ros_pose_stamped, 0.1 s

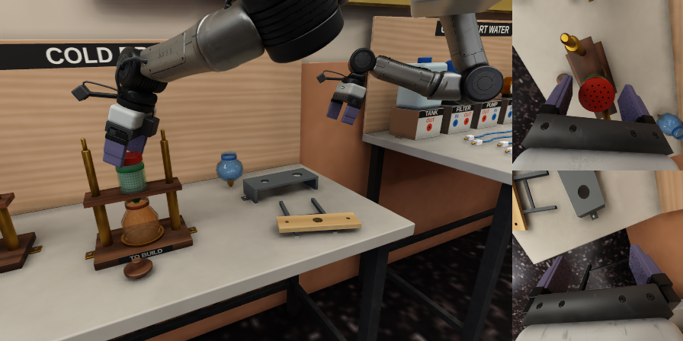R 253 -77 215, 26 22 -94, 62 -79 -1, 94. L 583 476 219, 36 14 -92, 35 -94 0, 74. Camera 68 888 386, 43 -84 -34, -90 -44 -3
right_pose: {position: {x: 0.2530, y: -0.0774, z: 0.2149}, orientation: {x: -0.931, y: -0.320, z: -0.162, w: 0.062}}
right_gripper: {position: 0.0940}
left_pose: {position: {x: 0.5825, y: 0.4761, z: 0.2188}, orientation: {x: -0.965, y: -0.174, z: -0.195, w: 0.037}}
left_gripper: {position: 0.0742}

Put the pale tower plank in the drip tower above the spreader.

right_pose: {position: {x: 0.2530, y: -0.0773, z: 0.2150}, orientation: {x: -0.931, y: -0.320, z: -0.162, w: 0.062}}
left_pose: {position: {x: 0.5800, y: 0.4750, z: 0.2258}, orientation: {x: -0.965, y: -0.174, z: -0.195, w: 0.037}}
